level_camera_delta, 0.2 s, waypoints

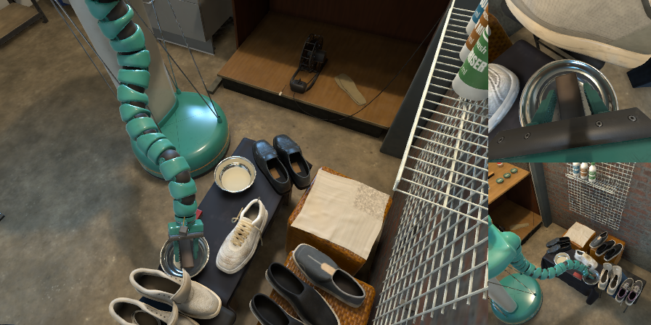R -271 1043 329, -8 73 -68, -92 -31 -23, 51. Camera 1094, -6 83 56, 100 7 0

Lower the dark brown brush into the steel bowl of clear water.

R500496501500500500500
